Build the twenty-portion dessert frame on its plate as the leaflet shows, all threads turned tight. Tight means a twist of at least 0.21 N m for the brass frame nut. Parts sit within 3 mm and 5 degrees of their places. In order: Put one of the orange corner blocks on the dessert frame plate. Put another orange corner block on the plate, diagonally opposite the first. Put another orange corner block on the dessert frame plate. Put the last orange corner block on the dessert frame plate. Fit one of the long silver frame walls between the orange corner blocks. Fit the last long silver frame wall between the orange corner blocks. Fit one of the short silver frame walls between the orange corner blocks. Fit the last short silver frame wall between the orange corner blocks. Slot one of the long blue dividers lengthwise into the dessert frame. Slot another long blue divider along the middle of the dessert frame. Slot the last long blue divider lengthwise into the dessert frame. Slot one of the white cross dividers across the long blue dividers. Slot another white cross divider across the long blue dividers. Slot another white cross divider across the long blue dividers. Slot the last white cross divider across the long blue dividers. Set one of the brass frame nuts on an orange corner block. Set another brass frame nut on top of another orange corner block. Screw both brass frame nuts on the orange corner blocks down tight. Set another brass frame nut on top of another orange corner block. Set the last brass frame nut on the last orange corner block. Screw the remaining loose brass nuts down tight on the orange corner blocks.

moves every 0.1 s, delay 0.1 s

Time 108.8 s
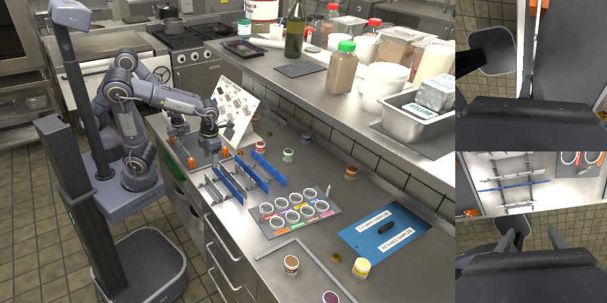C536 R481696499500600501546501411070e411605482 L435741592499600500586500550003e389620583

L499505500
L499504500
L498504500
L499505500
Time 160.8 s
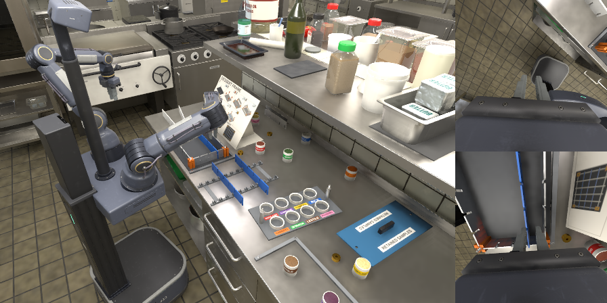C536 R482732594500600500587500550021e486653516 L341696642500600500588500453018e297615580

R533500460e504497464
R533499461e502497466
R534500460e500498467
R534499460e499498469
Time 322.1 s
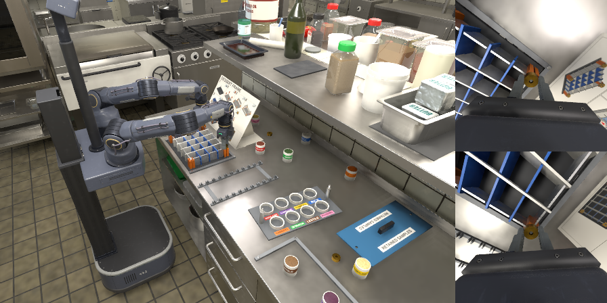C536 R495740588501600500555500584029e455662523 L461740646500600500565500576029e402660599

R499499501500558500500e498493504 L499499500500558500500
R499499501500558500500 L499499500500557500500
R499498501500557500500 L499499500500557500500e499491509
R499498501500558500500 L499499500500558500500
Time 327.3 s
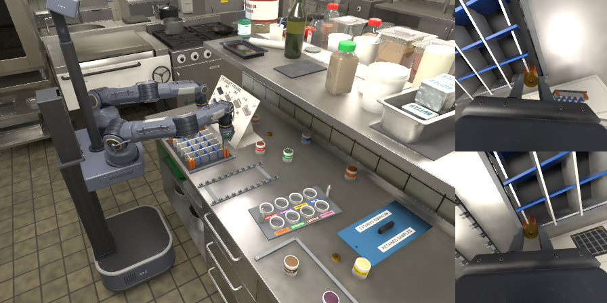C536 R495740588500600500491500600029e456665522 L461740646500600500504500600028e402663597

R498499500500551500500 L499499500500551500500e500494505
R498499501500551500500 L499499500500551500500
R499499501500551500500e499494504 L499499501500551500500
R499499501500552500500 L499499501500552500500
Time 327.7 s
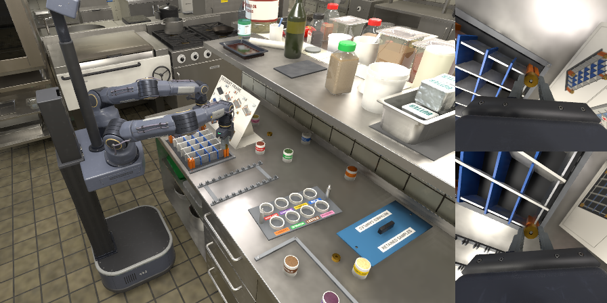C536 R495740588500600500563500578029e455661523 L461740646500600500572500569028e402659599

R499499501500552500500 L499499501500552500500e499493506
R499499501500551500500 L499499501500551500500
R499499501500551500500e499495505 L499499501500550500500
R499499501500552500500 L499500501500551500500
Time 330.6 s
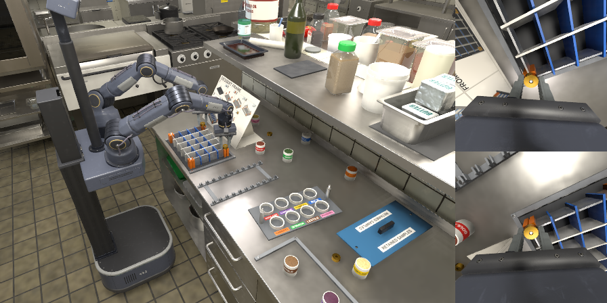C536 R495740588500600500401500484029e448643537 L461740646500600500400500497029e398640623

hold
R499499501500508500500 L499499500500507500500e501501499
R499499501500514500500 L499499500500513500500
R499499500500510499500 L499499500500510500500
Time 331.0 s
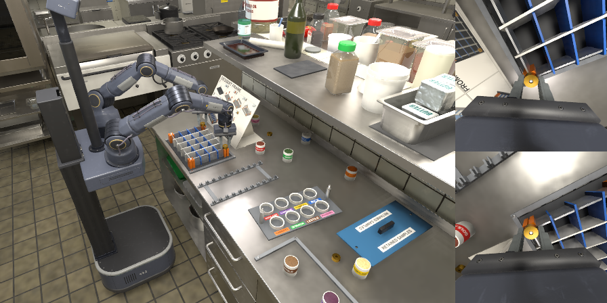C536 R495740588500600500400500492029e448643538 L461740646500600500400500504029e398640623

hold
R499499500500500500500
hold
hold
R499499500500507500500
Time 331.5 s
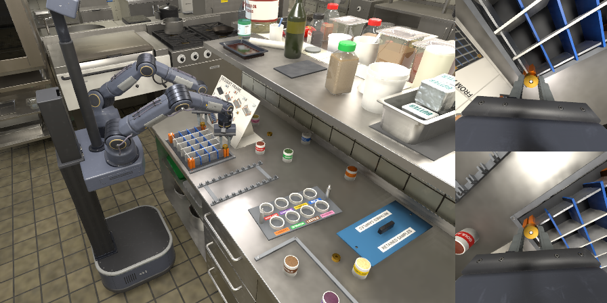C536 R495740588500600500400500497029e448643538 L461740646500600500400500509028e398640624

R499499500500513500500
R499499500500510500500
hold
hold
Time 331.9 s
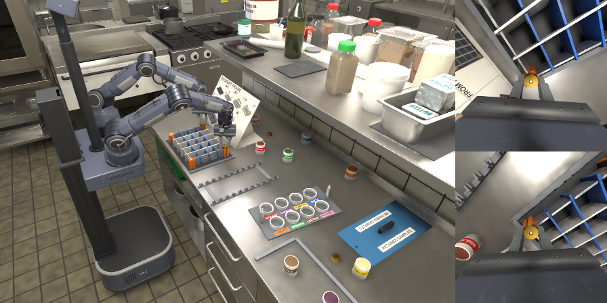C536 R495740588500600500400500508029e448642538 L461740646500600500400500509028e398640624

R499499501500502499515 L499499501500501499515
hold
R499499501500501500500
hold
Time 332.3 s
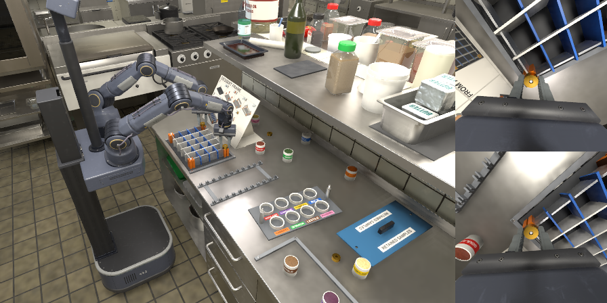C536 R495740588500600500400500510043e448642538 L461740646500600500400500509030e398640624

hold
hold
R499497500 L498498499
R499490500 L498490500
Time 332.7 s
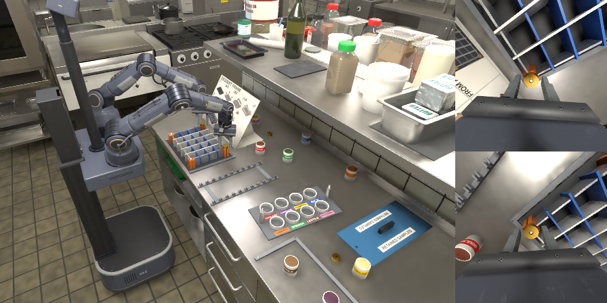C536 R495740588500600500400500510044e448642538 L461740646500600500400500510043e397640624

R497481499500499500500 L497480501
R491474491500493500500 L491472506501498500500
R484473481500485499500 L482470512501496501500
R477475471500477500500e480480469 L470479521502495501500e483481502
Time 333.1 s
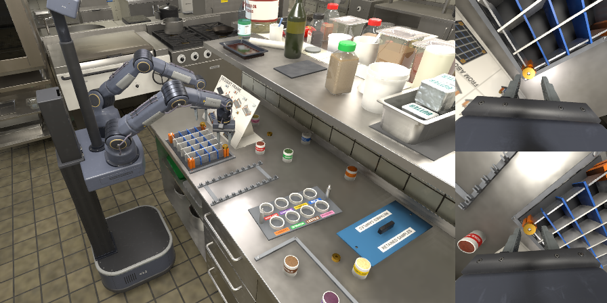C536 R492730583501600500400501498044e442635533 L458729649500600501400500507043e392633624

R472477465500472500500e476480464 L460492529502493501500e483482504
R469478461500469500500 L455498533502491502500
R469479463500469500500 L455499533502491502500
R469479462500469501500 L455499534503491502500
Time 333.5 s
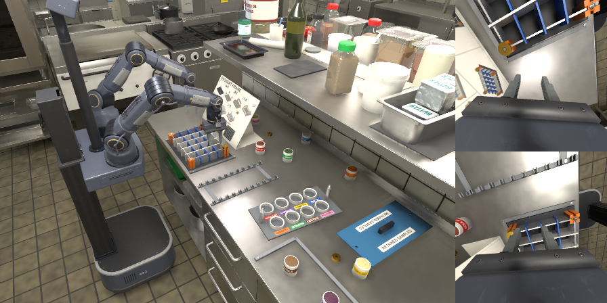C536 R479721567501600501411501455044e429625518 L440727662498600504400498495043e384624628

R469479462499469501500 L455499533503491502500e486488507
R469479461499469500500 L455499533503491501500e487489507
R469479461500469500500 L455498533503491501500e487490509
R469478461500468501500 L454498534503491502500
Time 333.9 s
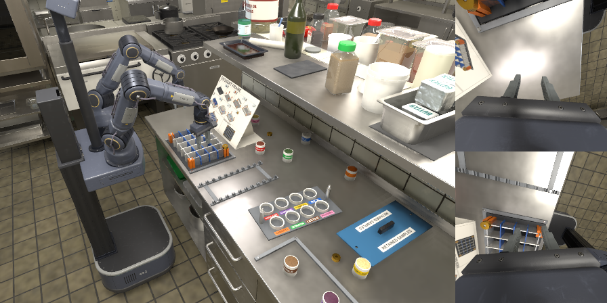C536 R466712550501600501441501420044e409615511 L421727677495600508402497481043e378619631

R469478462499469501500 L454499534503491502500
R470479463499470500500 L457499533503492501500
R470479463500470500500 L455499533503491501500e489495512
R474482468500474500500 L456499532504491501500e491496510
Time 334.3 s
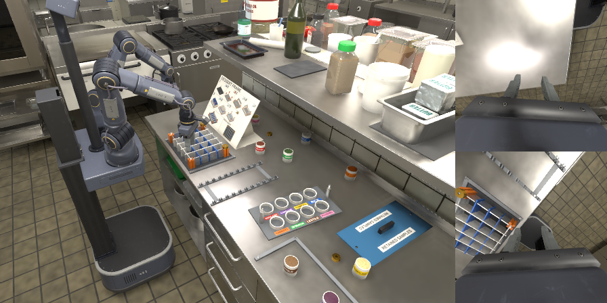C536 R453703534501600501483501401044e386607517 L401726692492599511405496468043e372616638

R478484471499477500500 L456498532504491501500e491496513
R481487476499480501500 L455498533503491501500e490497516
R485489481500484501500 L456499532503492501500e490499516
R489492486500489500500 L456499532504492501500e491499517
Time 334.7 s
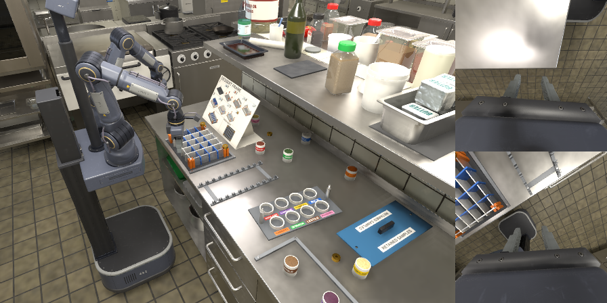C536 R445697524500600501513501401044e374605523 L382726706489598514411497455043e367615645

R492495491500493500500 L456498532504492501500e491499518
R495498495 L457499531504492500500e491501519
R498499498 L460499530504492500500
L465498526503493501500
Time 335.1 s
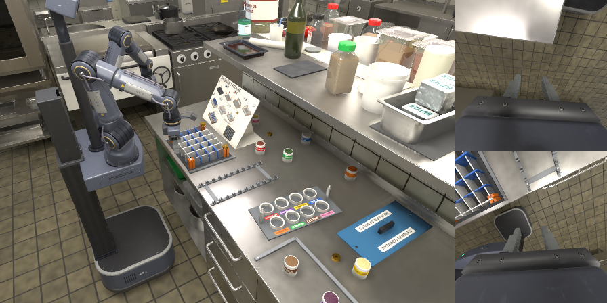C536 R443696521500600501520501402044e372605524 L364726720487597518417499444043e363615653

L471498521502494500500
L479499514502496500500
L486499508502497500500
L493499504
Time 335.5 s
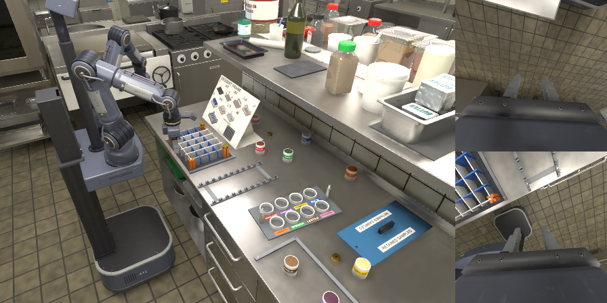C536 R443696521500600501519501402044e372605524 L354725727485597520421500439043e360615658

hold
hold
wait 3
R500500498 L500500498
hold
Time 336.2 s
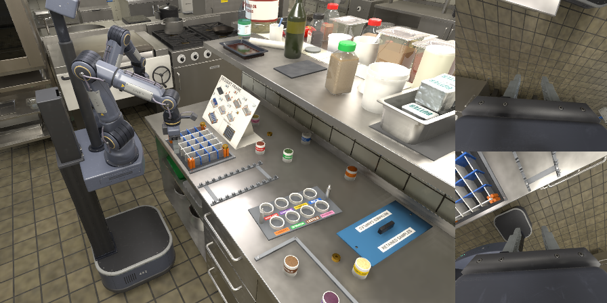C536 R443696521500600501519501402044e372605524 L354725727485597520421501438043e360615658

hold
hold
B500499499
B501494492
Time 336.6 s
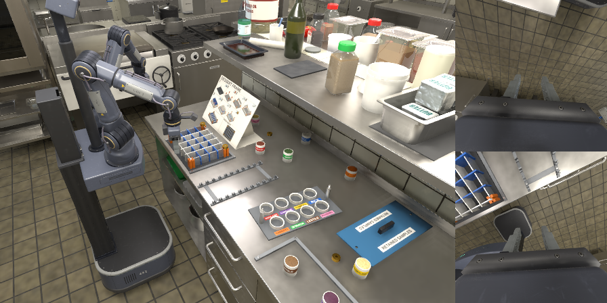C536 R443696521500600501519500402044e372605524 L354726727485597520421501439043e360615658

L499499499 B503484479
B505473463
B507463450
R500501497500500500500 B508456439
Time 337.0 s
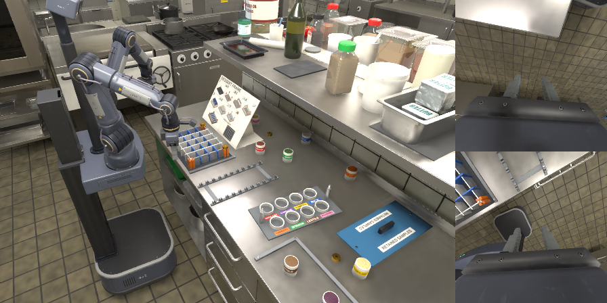C536 R444696502500600500509500400044e374605512 L376726716487597522415501447043e375615646

B507452434
B507448430
B508449431
B508452434
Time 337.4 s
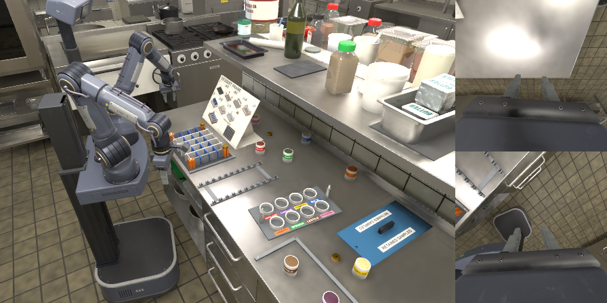C536 R438696463500600500488500401044e372605489 L417725687492597524406501466043e401615619

B506460444
B505467454
B504477469
R499498503 B503488483
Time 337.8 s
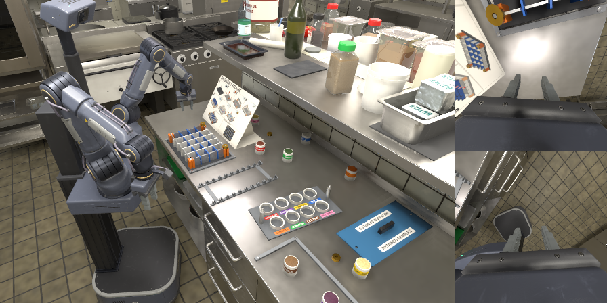C536 R430696438500600500474500403044e368605473 L440725663495597525402501479043e415615598

B503494491
B507491485
B514481470
B520472456
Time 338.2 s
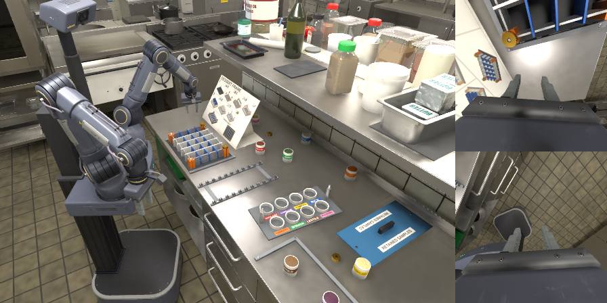C536 R428695431501600499469500405044e368605468 L451726654497597525401501485043e423615590

B525465445
B529459435
B530457432
B530456429
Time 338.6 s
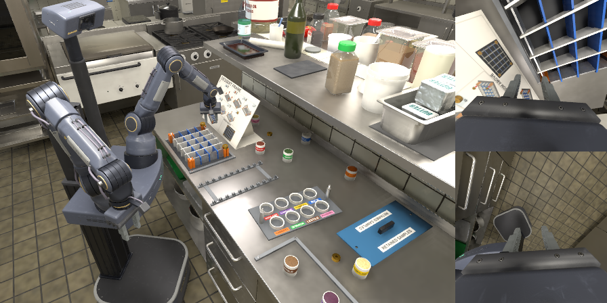C536 R420696402500600500452500412044e368605451 L484726618501597525400501504043e444615561

B529458432
B526463440
B522468449
B517476461
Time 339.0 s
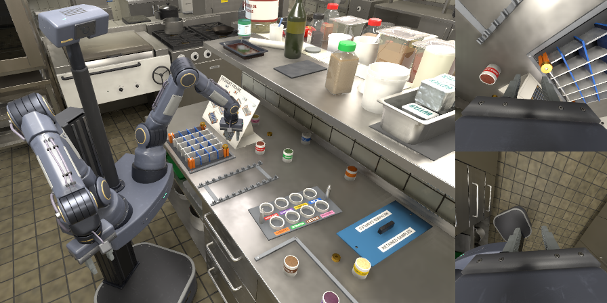C536 R406696377500600500436500423044e364605435 L509725577506597525402501522043e459615529

B511486477
hold
hold
hold
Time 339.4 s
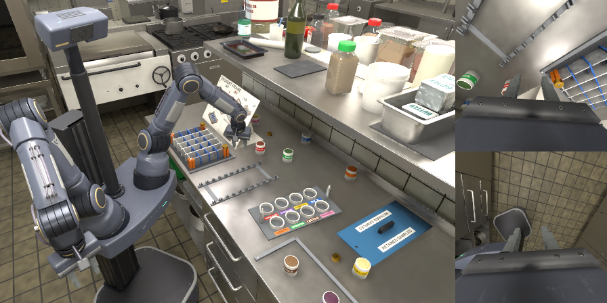C536 R403696372500600500433500426044e362605432 L513725568507597524403501526043e462615522

hold
hold
hold
hold
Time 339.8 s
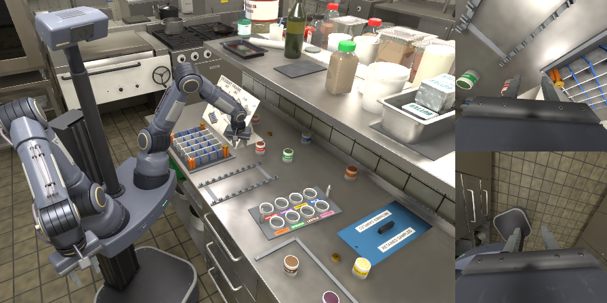C536 R403696372500600500433500426044e363605431 L514725568507597524403501526043e462615521

L505500505502500499500
L514501510504500499500
L524502517506500499500
L532503523509500498500
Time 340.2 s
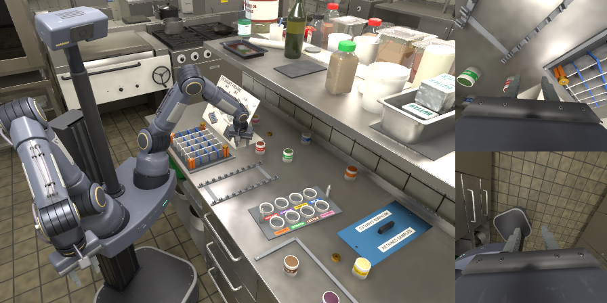C536 R403696372500600500433500425044e363605431 L520726572508595530403500526043e467619520

L538504527511500497500
L540503528511500496500e531529490
L541503529511500496500
L542503530512500496500
